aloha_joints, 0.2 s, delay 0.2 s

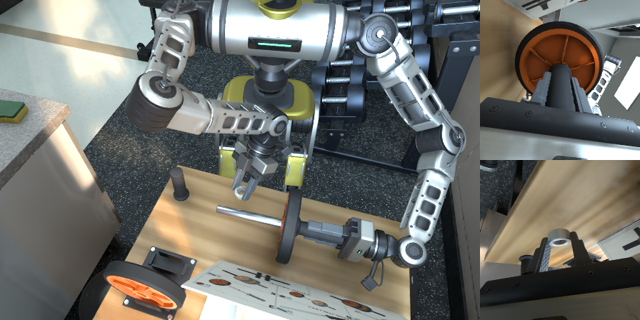R joints 94 0 -121 123 -114 90 -6, 302 -48 52, 40 -29 -87, 71 70 9, 34. L joints 36 45 -55 75 153 -75 -19, 420 123 98, -13 -99 1, -2 1 100, 32. Torso joints 411. Base. Camera 773 -6 763, -63 -6 -78, -11 99 1
[0.624, 0.784, -0.968, 1.303, 2.663, -1.309, -0.331, 0.29, 1.639, -0.001, -2.118, 2.141, -1.990, 1.568, -0.100, 0.31, 0.411, 0.000, 0.000, 0.000]

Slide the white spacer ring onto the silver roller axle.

[0.622, 0.782, -0.966, 1.302, 2.668, -1.312, -0.333, 0.20, 1.665, 0.377, -2.125, 2.281, -2.108, 1.321, -0.127, 0.22, 0.411, 0.000, 0.000, 0.000]
